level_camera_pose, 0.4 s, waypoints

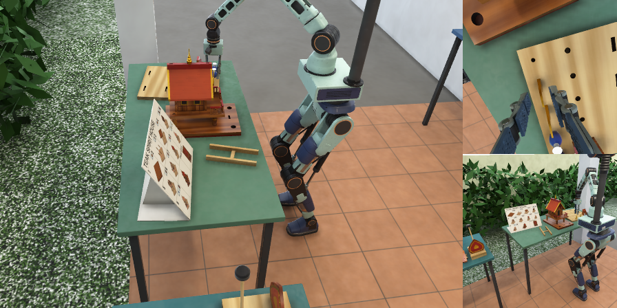R -56 1047 1940, 0 100 0, -100 0 1, 36. Base. Camera 1903, 2 63 78, 100 -4 0
R486762735500600500400500501036 B500500500

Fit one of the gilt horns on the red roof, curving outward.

R486779735500600500400500501024
